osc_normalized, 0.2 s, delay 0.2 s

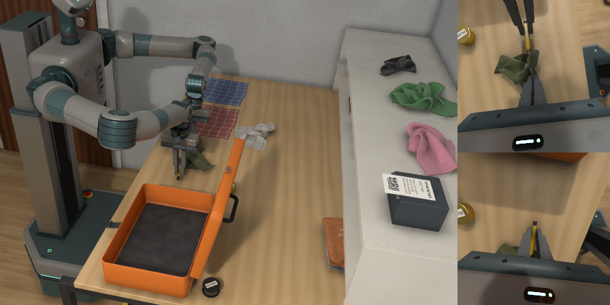R 518 -168 30, 0 0 -100, -100 0 0, 14. L 517 -23 40, 0 -34 -94, -100 0 0, 3. Base. Camera 875 -1472 1068, -11 81 -57, 98 18 6

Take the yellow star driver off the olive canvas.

[-0.002, -0.016, -0.005, 0.000, 0.000, 0.000, 1.00, 0.000, 0.000, 0.000, 0.000, 0.000, 0.000, 1.00, 0.000, 0.000, 0.000]
